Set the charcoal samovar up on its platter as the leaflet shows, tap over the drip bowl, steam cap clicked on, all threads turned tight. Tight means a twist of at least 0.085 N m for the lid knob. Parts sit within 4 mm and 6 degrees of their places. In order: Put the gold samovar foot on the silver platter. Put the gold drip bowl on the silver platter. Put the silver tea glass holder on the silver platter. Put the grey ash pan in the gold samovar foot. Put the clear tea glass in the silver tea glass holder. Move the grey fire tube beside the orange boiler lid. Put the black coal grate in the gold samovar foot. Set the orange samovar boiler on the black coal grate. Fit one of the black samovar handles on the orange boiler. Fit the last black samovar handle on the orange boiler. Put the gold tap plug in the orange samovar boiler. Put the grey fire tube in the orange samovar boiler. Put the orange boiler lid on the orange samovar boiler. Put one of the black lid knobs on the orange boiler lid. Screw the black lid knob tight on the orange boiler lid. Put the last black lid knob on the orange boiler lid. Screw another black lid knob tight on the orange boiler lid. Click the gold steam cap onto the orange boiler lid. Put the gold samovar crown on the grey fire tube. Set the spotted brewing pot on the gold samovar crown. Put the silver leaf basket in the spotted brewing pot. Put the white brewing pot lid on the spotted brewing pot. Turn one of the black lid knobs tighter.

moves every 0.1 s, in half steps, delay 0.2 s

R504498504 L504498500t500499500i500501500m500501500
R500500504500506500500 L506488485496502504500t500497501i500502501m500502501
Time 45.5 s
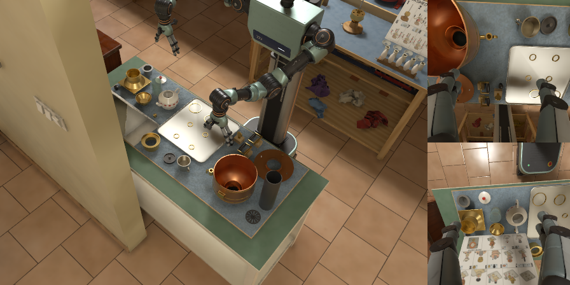C553 R450837666500600500575500434126t500425646i512574647m488574647e484790737 L517853530500600500425500566126t500575645i512426647m488426647e577820576

R493506505500518498500t500501500i500499500m500499500 L510472463489506511500t500493503i500506502m500506502
R485512506500530498500t500503501i500498501m500498501 L512460444484508516500t500497500i500501500m500501500
R477516507502538496500t500506503i500495502m500495502 L512454432482508520500t500492502i500507502m500507502
R471518507502548496500t500502500i500499500m500499500 L516452432480508520500t500500498i500501499m500501499
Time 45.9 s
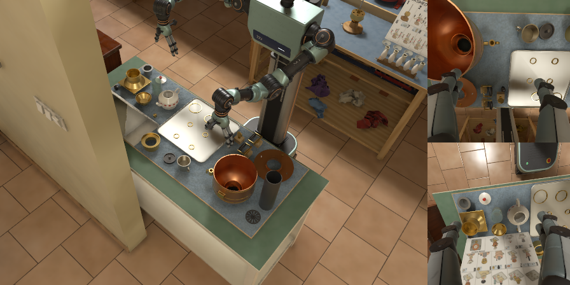C553 R448839667502600500566499425126t500426646i512573647m488573647e484797736 L518848523493600493428500569123t500570647i512430648m488430648e578820574

R467522508502556496500t500506501i500496501m500496501 L520450433480508520500t500499499i500502499m500502499
R465524510502558496500t500498499i500501499m500501499 L528452442482510520500t500500498i500501498m500501498
R463526510501562494500t500506501i500495501m500495501 L534450448480510522500t500497499i500503499m500503499
R461526509501562494500t500500499i500499499m500499499 L539450455480508522500t500497499i500504499m500504499
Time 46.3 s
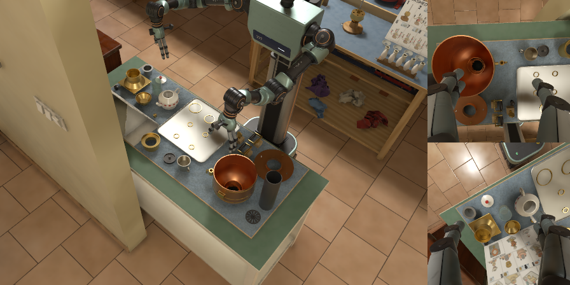C553 R440844668506600499531497405121t500431647i512569648m488569648e484809729 L521838508477595480433499574118t500568646i512433647m488433647e584822568

R461526509503562494500t500503500i500498500m500498500 L546450460482508522500t500496500i500505500m500505500
R461526509504562496500t500510502i500493502m500493502 L552450466482510522500t500497500i500505500m500505500
R461526509502564496500t500500499i500500499m500500499 L561450471482510522500t500497500i500505500m500505500
R461524509500562496500t500505501i500496501m500496501 L566450478484508522500t500492500i500505500m500505500
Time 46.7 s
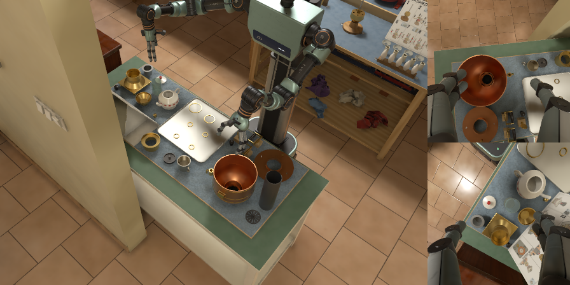C553 R430850670511599497484499401113t500436648i512566648m488566648e483816721 L530827499460586469438499578108t500563645i512439647m488439647e594828562

R461526509498562496500t500496497i500502498m500502498 L571450484484508522500t500497500i500505500m500505500
R463526508496562498500t500499499i500501499m500501499 L565456488486508520500t500498500i500505500m500505500
R463526508496562498500t500505500i500496500m500496500 L553464492488508518500t500499500i500504500m500504500
R461524509496562498500t500500499i500499499m500499499 L534478496493506511500t500497500i500503500m500503500
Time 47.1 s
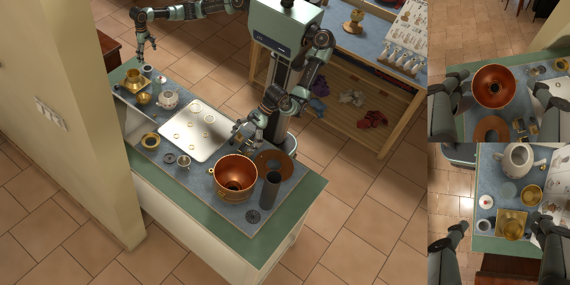C553 R421857671511599490440499420111t500436646i512565648m488565648e482818716 L543816495445575462443500582097t500558646i512445646m488445646e612832555

R459526509494562499500t500504500i500498500m500498500 L514490498t500496500
R459526509494562499500t500510501i500494501m500494501 Lt500498500i500503500m500503500
R461526511494560499500t500500499i500499500m500499500 Lt500494501i500506501m500506501
R463524508494560499500t500504500i500495500m500495500 Lt500499500i500500501m500500501
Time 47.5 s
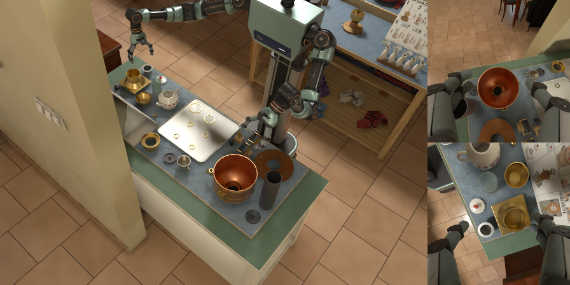C553 R412863673507598481410498457102t500442647i512561648m488561648e481818713 L547813494441571462445500584090t500555646i512448646m488448646e619833552

R467522508494556499500t500496499i500500499m500500499 Li500498500m500498500
R471518507496550498500t500501500
R476514505496542500500t500507500i500496500m500496500
R482512504498534500500t500500499i500500499m500500499
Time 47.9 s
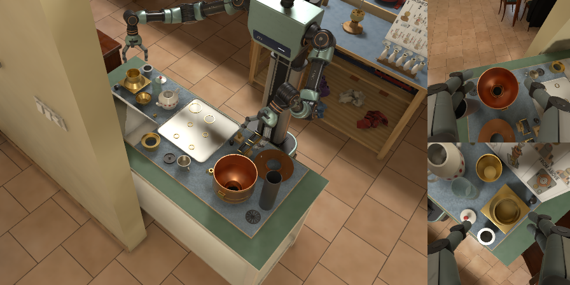C553 R404868674501597476400499494099t500442646i512558647m488558647e480818711 L547813494441571462445500584088t500554646i512448647m488448647e619833552

R486510504498526500500t500496499
R492504501498514500500
Ri500501500m500501500
R504496502
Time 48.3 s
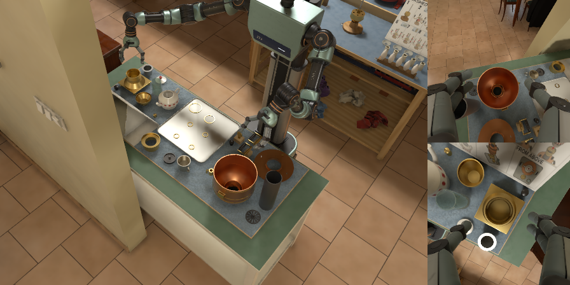C553 R399871675496597474402500518099t500442646i512558646m488558646e479818709 L547813494441571462445500584089t500554646i512448647m488448647e619833552

hold
hold
hold
L504498500
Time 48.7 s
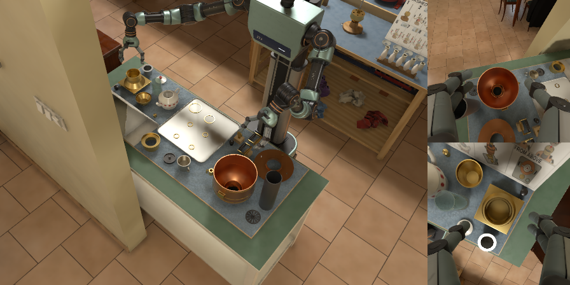C553 R399871675495597474402500518101t500441645i512559647m488559647e479818709 L547813494441571462445500584089t500554646i512448647m488448647e619833552

R506494501 L508498501
hold
hold
R504496500
hold
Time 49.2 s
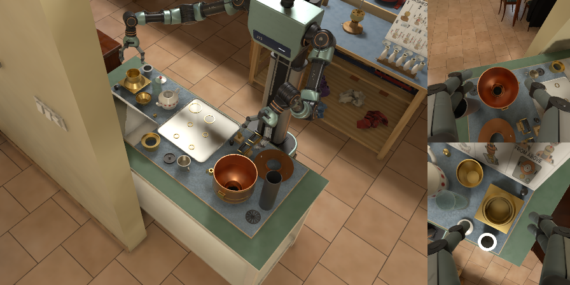C553 R399871675495597474402500518101t500441645i512559647m488559647e480818710 L548813494441571462445500584089t500554646i512448647m488448647e619833552

R504498500
R504506500e500510496 L504506500e496508500
R504520500e500524496 L504520500e496524500
R504532500e500536496 L502532500e496534500
R504530500e500534496 L502530500e496532500
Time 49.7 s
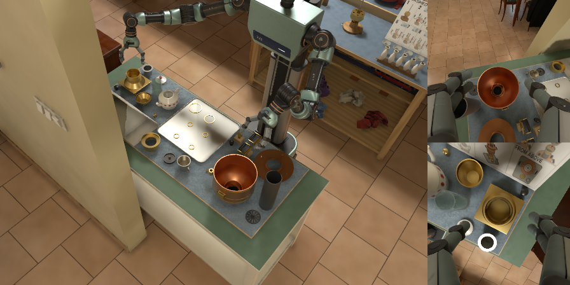C553 R400873675495597474402500518101t500441645i512559647m488559647e480820710 L548816494441571462445500584089t500554646i512448647m488448647e619835552

R502516502e500520496 L502518500e496520500
L504504502
hold
hold
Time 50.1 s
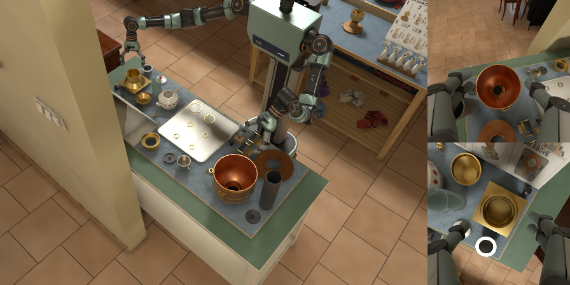C553 R399878675495597474402500518101t500441645i512559647m488559647e480825710 L547820494441571462445500584089t500554646i512448647m488448647e619840552

hold
R504502498500502500500
R501518494
R501536488
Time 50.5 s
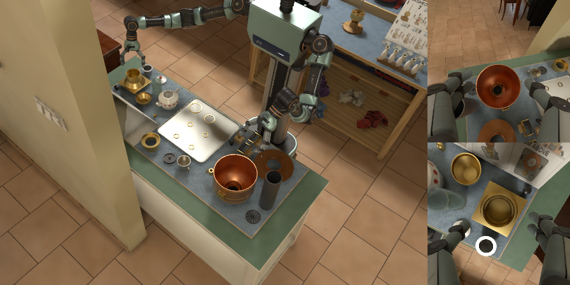C553 R399878675495597474402500518101t500441645i512559647m488559647e480825710 L548820494441571462445500584089t500554646i512448647m488448647e619840552

R500544486
R500546486
R499538490
R501528492
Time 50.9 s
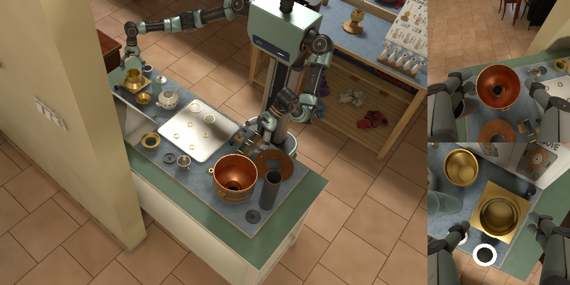C553 R399886673496597474402501519101t500441645i512559647m488559647e480827706 L548820494441571462445500584089t500554646i512448647m488448647e619840552

R504522496
R504516496
R502508498
hold
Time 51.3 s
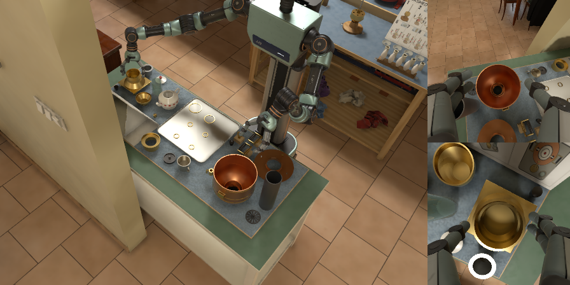C553 R399893671495597474402500519101t500441645i512559647m488559647e479828701 L548820494441571462445500584089t500554646i512448647m488448647e619840552

hold
Rt500505500i500496500m500496500
Rt500513500i500488500m500488500
Ri500488500m500488500
Ri500488500m500488500
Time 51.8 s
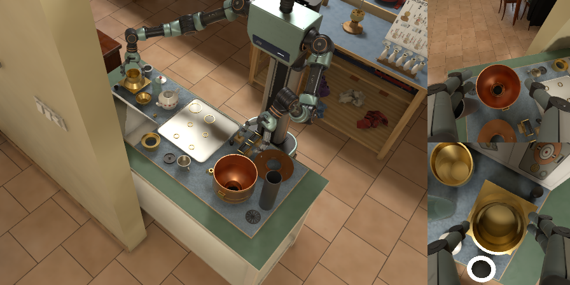C553 R398894670495597474402500519091t500446646i512554647m488554647e479828700 L548820494441571462445500584089t500554646i512448647m488448647e619840552

Rt500492500i500488500m500488500
Rt500503501i500494500m500495500
Rt500516500i500489500m500489500
Rt500526498i500483498m500483498
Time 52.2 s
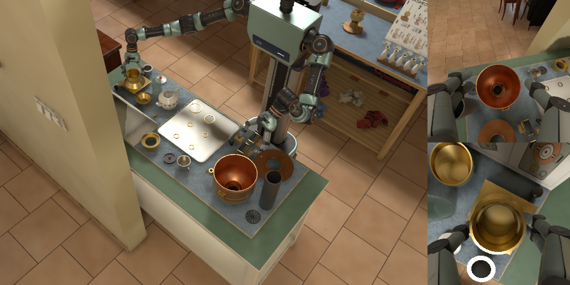C553 R398894671495597474402500519080t500447646i512544647m488544647e479828700 L548820494441571462445500584089t500554646i512448647m488448647e619840552

Rt500523498i500482498m500482498
Rt500527496i500475496m500476496
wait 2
R504496500500500500500
R504492500
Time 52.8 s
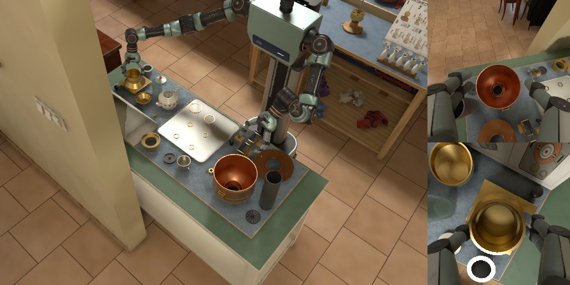C553 R398894671495597475402500519076t500450645i512544646m488543646e479828700 L548820494441571462445500584089t500554646i512448647m488448647e619840552

R504476502 L504500500498498500500
R504454502 L502500500
R504428500
R506404499
R516394496 L508498499
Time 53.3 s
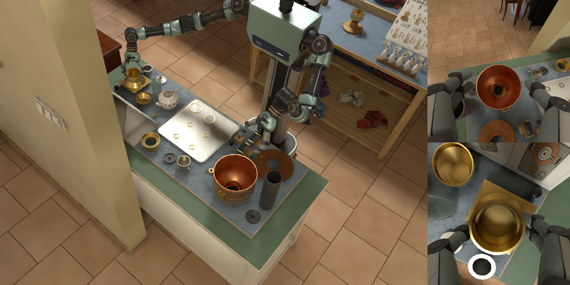C553 R398889671495597475402500519076t500450645i512544647m488543646e480828704 L547821494441571460445501583089t500554646i512448647m488448647e619840552

R529396489500502500500
R553424472
R576450457
R591472447
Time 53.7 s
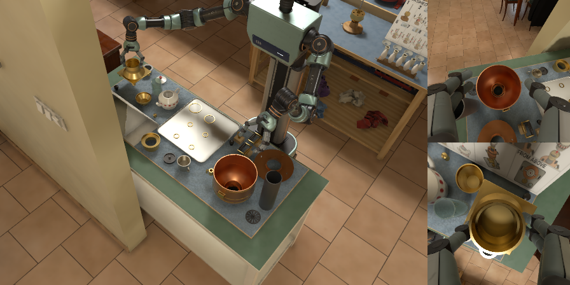C553 R402869668494597475402500520076t500450645i512544646m488543646e480825712 L547821494441571460445501583089t500554646i512448647m488448647e619840552

R598482444
R596488445
R594486445
R592486445
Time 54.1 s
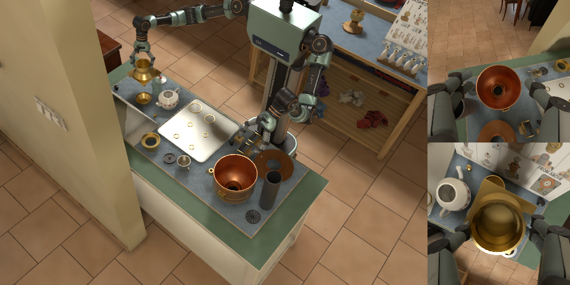C553 R421866657494597476402499520076t500450645i512544647m488543646e485827722 L547821494441571460445501583089t500554646i512448647m488448647e619840552

R594488445
R591486447
R587486450
R570488460
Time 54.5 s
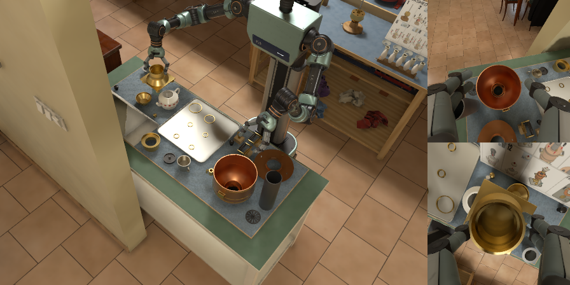C553 R438865646494597475402499520076t500450645i512544646m488543646e488830723 L547821494441571460445501583089t500554646i512448647m488448647e619840552

R553488470500502500500
R528490485
hold
hold
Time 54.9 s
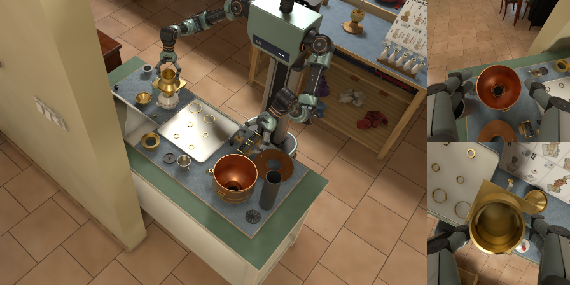C553 R453864637494597475402499521076t500450645i512543647m488543646e491839716 L547821494441571460445500583089t500554646i512448647m488448647e619840552

hold
hold
hold
L506498501
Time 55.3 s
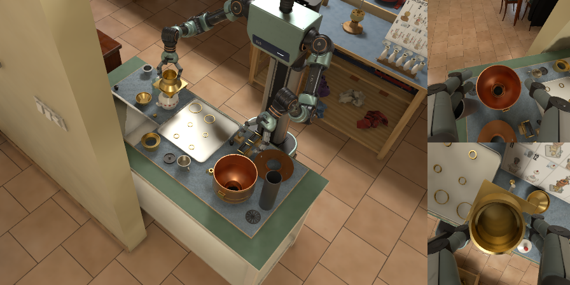C553 R454864637494597475402500521076t500450645i512543647m488543646e492840715 L547821494441571460445501583089t500554646i512448647m488448647e619840553

L506498501
hold
hold
B502503500
B508510501
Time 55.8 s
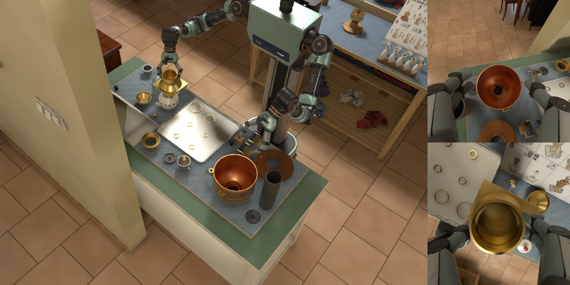C553 R454864637494597475402500521076t500450645i512543647m488543646e492840715 L548821494441571460445501583089t500554646i512448647m488448647e619840552

B517521502
B526532502
B533541503
B536545503
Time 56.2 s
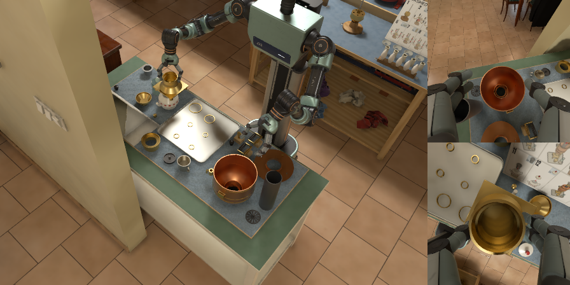C553 R456864627495597475402500521076t500450645i512543647m488543646e493841704 L550820485441570460444501583089t500554646i512448647m488448647e621840542

B536546504
B536546504
B533541503
B527533502
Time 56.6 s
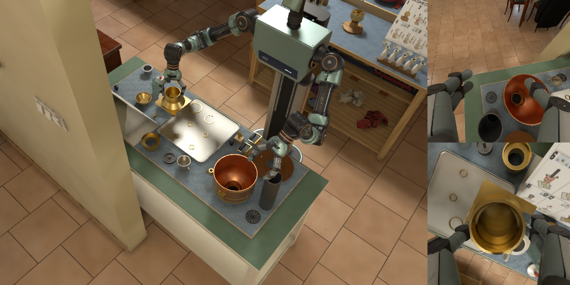C553 R460864601495597475402500519076t500450645i512543647m488543646e496840684 L556821460442571460443500582089t500554646i512448647m488448647e626840523

B519524502
B509512501
hold
hold
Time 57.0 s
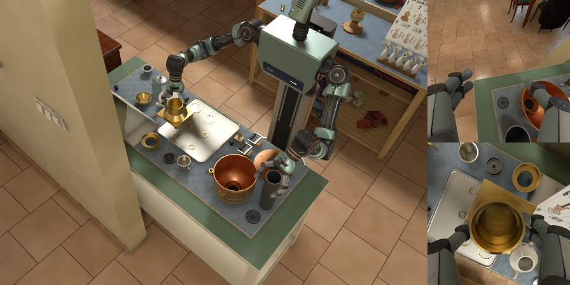C553 R464864583495597476402499519076t500450645i512543647m488543646e499840665 L560822442442571460443500582089t500554646i512448647m488448647e630840504

hold
hold
hold
hold
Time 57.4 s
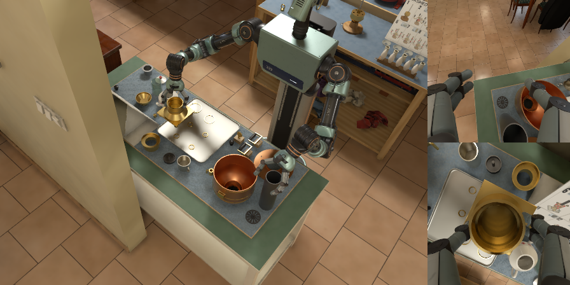C553 R464864585495597475402500519076t500450645i512543647m488543646e500840664 L560820445442570459443501582089t500554646i512448647m488448647e630840504

hold
hold
hold
hold
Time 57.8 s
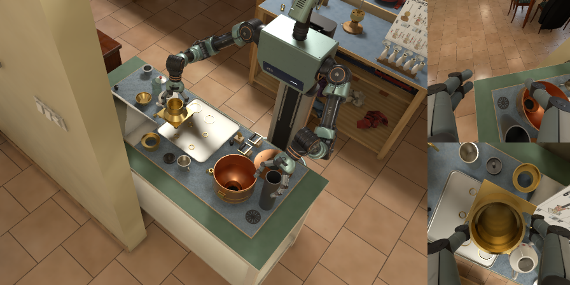C553 R464864584495597475402500519076t500450645i512543647m488543646e500840664 L560821443442571459443500582089t500554646i512448647m488448647e630840504

R521514492
R540536483
R554552478
R560558475
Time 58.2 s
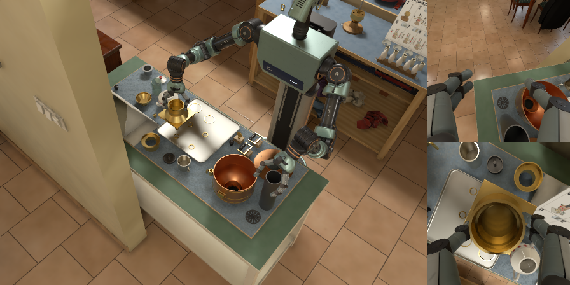C553 R467869583495597475402500519076t500450645i512543647m488543646e503845662 L560821444442571459443501582089t500554646i512448647m488448647e630840504

R562562475
R558558477
R546544483
R537532486
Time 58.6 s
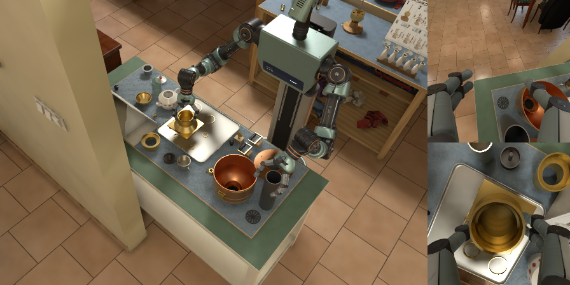C553 R479883577495597475402499519076t500450645i512543647m488543646e518858655 L560821444442571459443500582089t500554646i512448647m488448647e630840504

R519512494498500500500
hold
hold
hold
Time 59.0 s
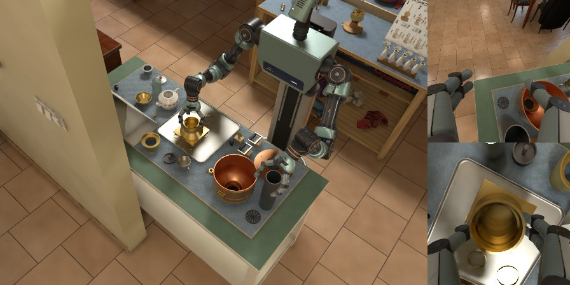C553 R484889575495597475402500519076t500450645i512543647m488543646e526862653 L560821443442571459443500582089t500554646i512448647m488448647e630840504

hold
hold
R502494500
R500498500
R498502500502500500500
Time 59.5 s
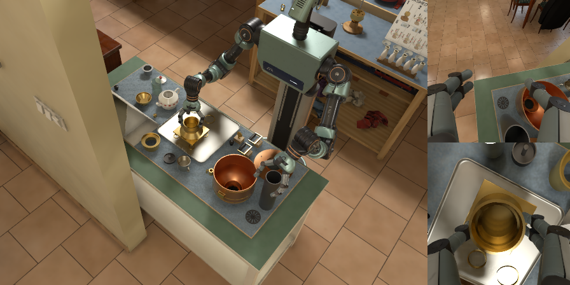C553 R484889575495597475402500519076t500450645i512543647m488543646e525862653 L560821443442571459443500582089t500554646i512448647m488448647e630840504

R498504500
R502502500
R504502502
R504504504
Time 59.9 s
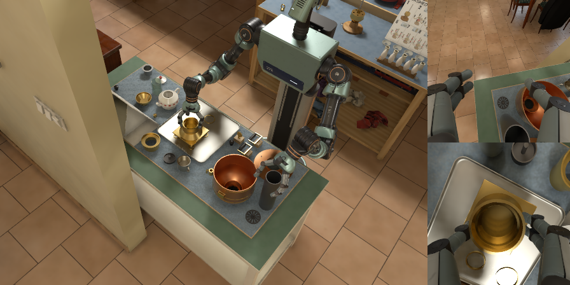C553 R483890575495597476402500519076t500450645i512543647m488543646e526863652 L560821444442571459443500582089t500554646i512448647m488448647e630840504

R502504504
R502500502
hold
hold
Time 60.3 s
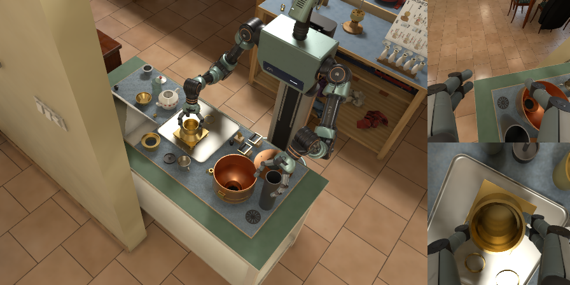C553 R483893575495597475402500519076t500450645i512543646m488543646e527863652 L560821444442571459443500582089t500554646i512448647m488448647e630840504

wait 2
R502498502t500514500i500488499m500488499
Rt500501500i500500501m500500501
Rt500499500i500501500m500501500
Rt500497500i500502500m500502500
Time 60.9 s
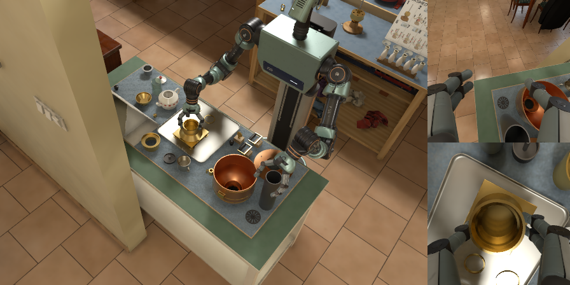C553 R483893575495597475402499519077t500450645i512544647m488543646e528863652 L560821444442571459443500582089t500554646i512448647m488448647e630840504

Rt500497500i500503500m500503500
R500500502t500494500i500508500m500509500
Rt500497500
Rt500499500
Rt500501500m500502500
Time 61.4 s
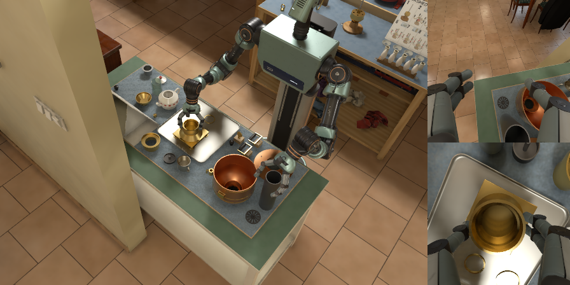C553 R483893575495597475402500519087t500445645i512549647m488549647e527863652 L560821443442571459443500582089t500554646i512448647m488448647e630840504

Rt500501500
R502484504
R503462510
R504444514
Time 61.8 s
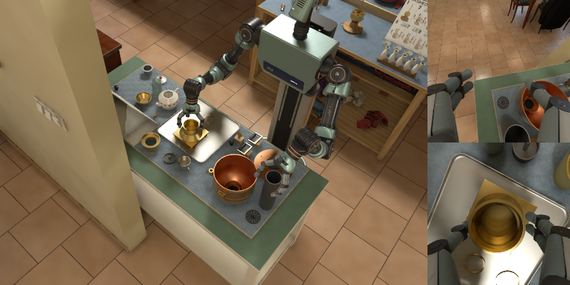C553 R483892575495597475402500519092t500445645i512554647m488554647e527863652 L560821443442571459443500582089t500554646i512448647m488448647e630840504

R503438512
R490446519t500499500i500501500m500501500
R468464536502500500500
R446486553t500498500i500502500m500502500
